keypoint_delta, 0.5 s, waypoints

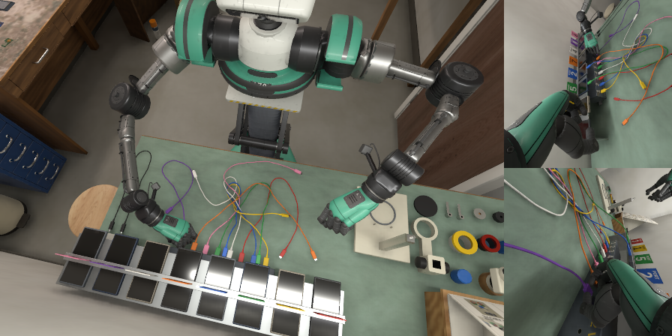R -235 872 127, -1 86 -50, 100 -1 -5, 4, tips 17 33 106, 18 60 107, 6 45 62, -10 43 56, -22 42 50. L 225 678 147, 8 93 -36, 97 0 23, 14, tips 17 -26 106, 17 -68 108, 6 -44 75, -10 -40 66, -21 -39 60. Base. Camera 909, 0 91 42, 100 0 0

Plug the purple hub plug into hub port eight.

R500500499504501499495501499t500515492i502487492m500500500r500499501l500500500 L500500499504501502496501500t499501500i500500500m500500499r500500499l500499499 B500500500
